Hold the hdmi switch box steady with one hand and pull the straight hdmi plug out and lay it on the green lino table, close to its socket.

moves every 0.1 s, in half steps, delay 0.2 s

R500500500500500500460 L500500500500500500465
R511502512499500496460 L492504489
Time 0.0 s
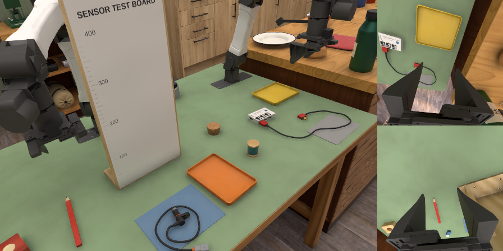C533 R407602394501600502584498554075 L593591486498600500583502556075

R527502531496500493460 L478512472500500502500
R556506554491500486461 L456522446501502504500
R591506577481502475500 L431534414503502505500
R623500583473508467500 L412548391504502507500
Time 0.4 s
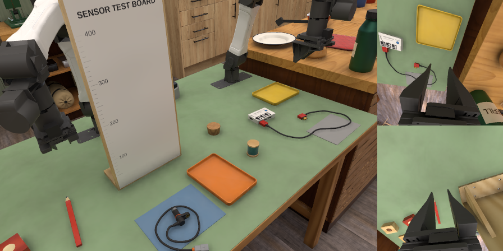C533 R408602396502600503584497554010 L591591485498600499583502556040

R645496579467514460500 L404560379
R656496572468518455500 L402564373502496508500
R663498569474520452500 L402562371
R664502571481520449500 L404558369497492505500
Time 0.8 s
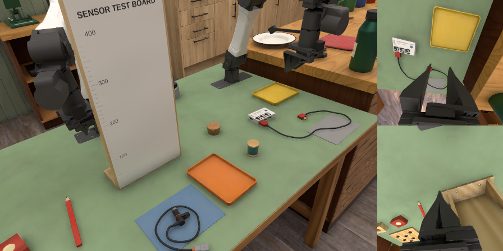C533 R425602410515598490582493556000 L578598471495600504586502551040

R660504575489518447500 L403556365495492505500
R657510580497516447500 L406554372
R653514587504510448500 L411552386495492505500
R655518587510506449500 L426548407495492505500
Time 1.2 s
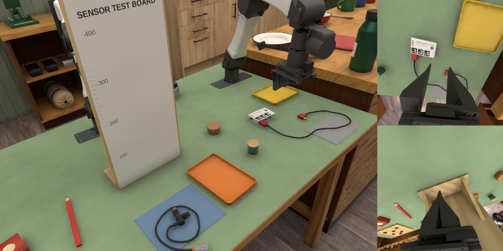C533 R446602422535592482580481557000 L565605454494600504587504550040

R656518582512504451500 L440544429
R662514573515504452500 L461536449
R670508563513504452500 L476526464
R678500551513506452500 L487516474
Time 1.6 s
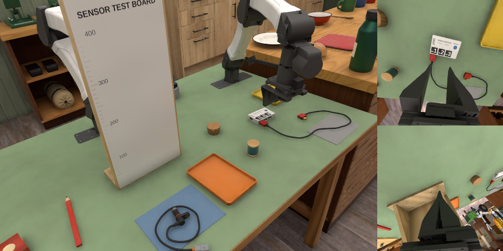C533 R462606434550586487573466560000 L557611445492600504586505550040

R684496542511508455500
R687488535511510453500
R690482528511512453500
R693476524510512451500
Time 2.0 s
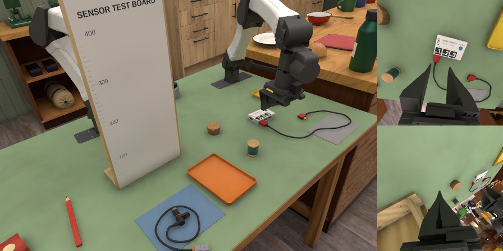C533 R486608445565576495563450560000 L556613443492600503585505552040

R698466519510514449500 L492506483
R705456513509514445500
R710452510511516443500
R699458506511516445500
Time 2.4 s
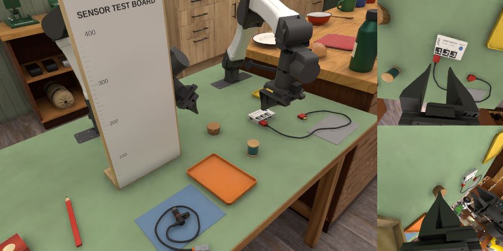C533 R508611450574567497557439556000 L556613443492600503585505552040

R680466504512514451500
R653474499510514457500
R622480497509512463500
R589480496
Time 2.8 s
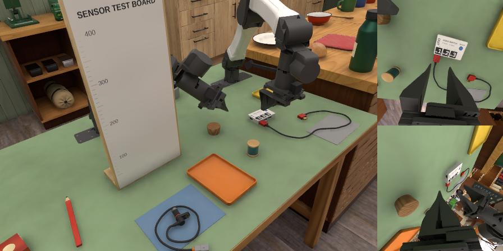C533 R531611451584553496548428550000 L556613443492600503585505552040

hold
R540478498503504483500
hold
hold
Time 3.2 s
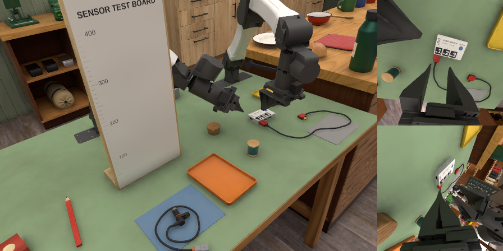C533 R540611451588547495543423547000 L556613443492600503585505552040

R523488501 L491512484
R534500507502504489500 L487538484497502505500
R551512512502504487500 L483568485497506507500
R567524517502506481500 L479592486498510509500
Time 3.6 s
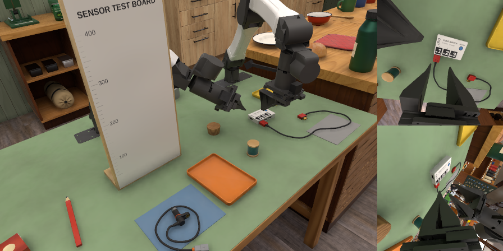C533 R541610451590544495541422547000 L556613443492600502585505552040

R572532522501506475500 L476610493500512508500
R553538518 L480602492498512509500
R531536510502506479500 L485584489493510507500
R517520503
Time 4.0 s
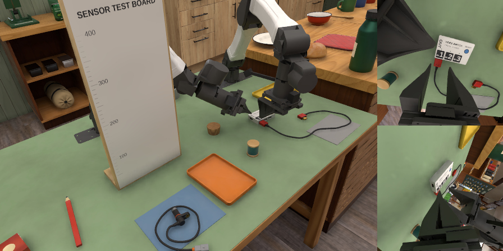C533 R547616453591541494539421547000 L554621443491600503586507551040

hold
L492526489
R496522503502502500500
R495522503
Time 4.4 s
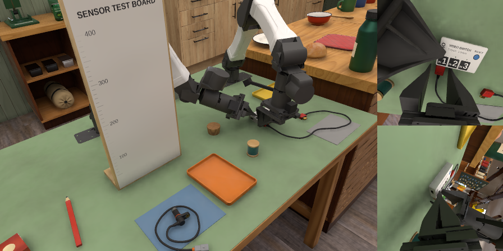C533 R550617454594532493532417546000 L554628441490599499587509549040

R495522503
R495520503 L492518502503504504460
R496512503 L496512501502506502500
R488520502500500508500 L500504500502508500500
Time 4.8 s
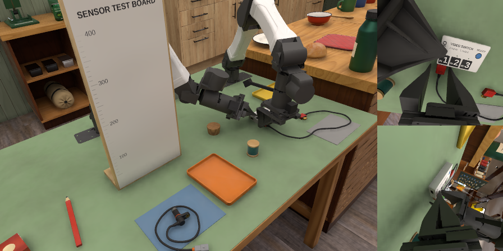C533 R550617454595531493531417546000 L554628441490599499587509549031

R435612501497500544500
R368716503495498587500
R288796503493496626500
R215856505492494659500 L507500484495506497500
R191866527494484669500 L542486414462502483500
R181862549498474670500 L580462333424496469500
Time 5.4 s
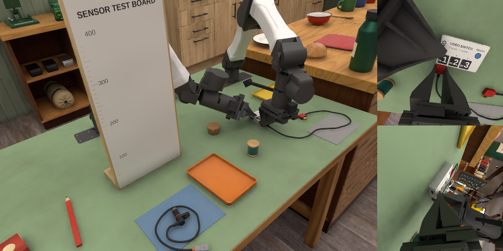C533 R549620457594535497533417545000 L555628440491600498587509548019

R173856567502466671500 L608430272397492456500
R163856577505460675500 L629400222373490448500
R158856582507458674500 L641384200364488442500
R159854578
R182848533496478668500 L599428276398492460500
R500500500500500500500 L498500502500500500500
hold
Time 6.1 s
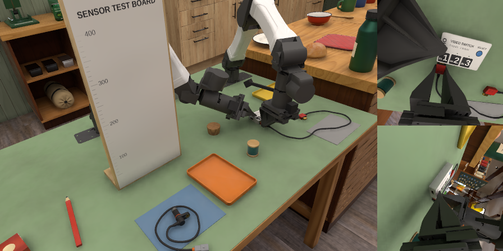C533 R549620458594535498533417545000 L560627430498599483588510547019

L439530660
hold
hold
hold
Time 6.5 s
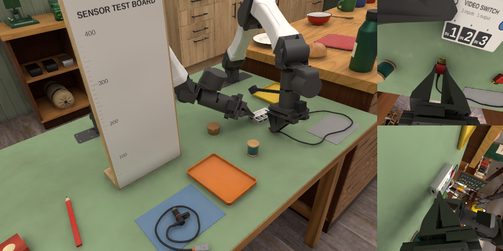C533 R549617455594533494531417546000 L558628435496599489587509548019

hold
hold
hold
L495510495503502504500
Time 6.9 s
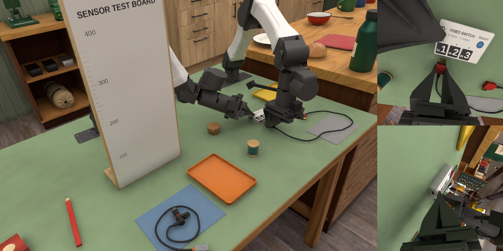C533 R549617455595532495531417546000 L558627438494600494587508548019

L507518476498502500500
L515524462495500497500
L516524460
hold
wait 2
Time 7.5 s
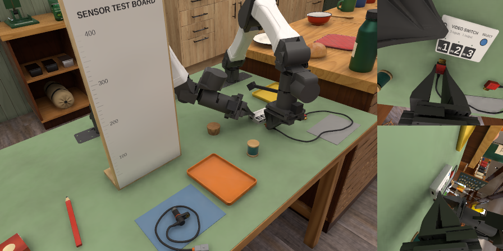C533 R549617455595532495531417546000 L558628436495600494587508548019

L507514484498502498517
L504510489
L504506497500500500500
L501498506
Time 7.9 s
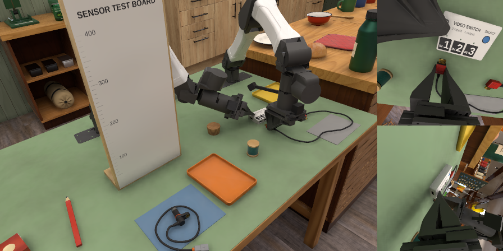C533 R549617455595532495531417546000 L558628435494600493587508548035

L506472509
R500520518 L509440516502502500500
R504486520505494503500 L515410525
R504452522506494499500 L525382532498502498539
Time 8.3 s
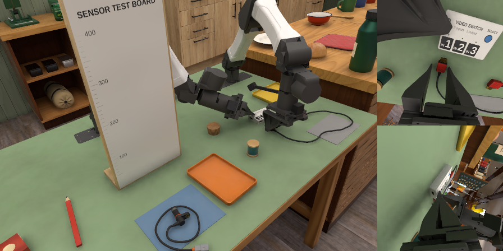C533 R549617455595532495531417546000 L558628435494600493587509549036

R486442523505496505500 L535368540
R460436525506496511540 L542366555493502497500
R443416522504498509540 L540384567498502500500
R428410517504498507540 L536414574504504501500
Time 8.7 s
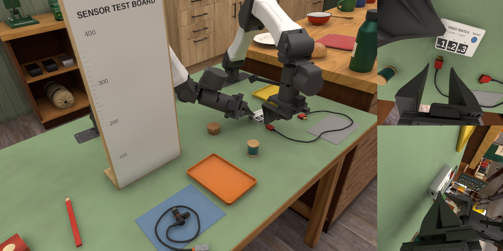C533 R548615456594534496532417545000 L560618439494600495587508549072

R419432515504500507540 L525444562
R419460513504500511531
R433490512 L506478529
hold
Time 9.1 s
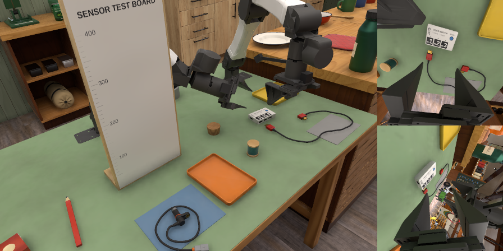C533 R543601458595532496530416546066 L565607446494600495587508549075

hold
hold
hold
hold
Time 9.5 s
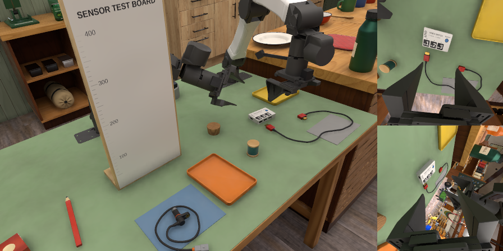C533 R537598458594534496532417545075 L566606448493600497587507548075

hold
hold
R487504509
hold
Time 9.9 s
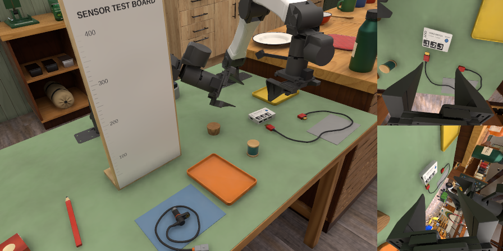C533 R536599458593536496534417545075 L566606448493600497587507548075

hold
hold
hold
hold
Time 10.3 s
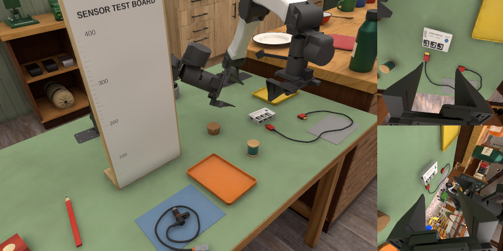C533 R536599458593536496534417545075 L566606448493600497587507548075

hold
hold
hold
hold
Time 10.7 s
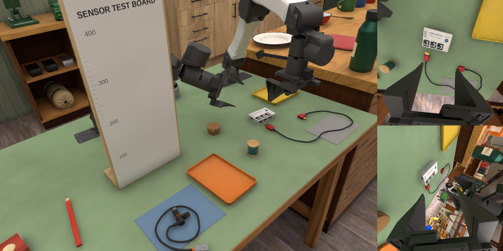C533 R536599458593536496534417545075 L566606448493600497587507548075

done
